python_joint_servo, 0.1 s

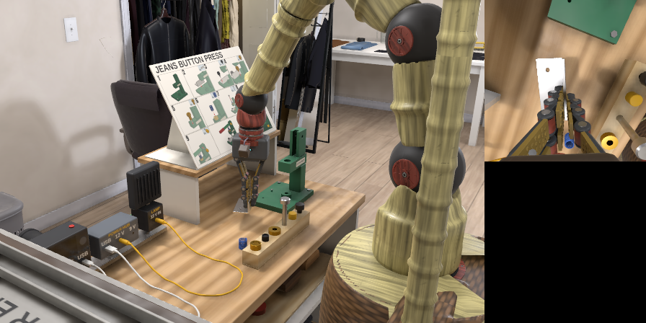R joints 19 11 37 97 1 35 46, 517 -165 81, 0 1 -100, -92 -40 -1, 3. Torso joints 254. Base. Camera -166 879 668, 52 -77 -36, -83 -56 0
arm.servo_j([0.338, 0.191, 0.646, 1.687, 0.026, 0.614, 0.804])
arm.gripper.move(0.003)
torso.move(0.254)
base.move(0.000, 0.000, 0.000)

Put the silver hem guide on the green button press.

arm.servo_j([0.427, 0.267, 0.618, 1.598, 0.005, 0.653, 0.968])
arm.gripper.move(0.000)
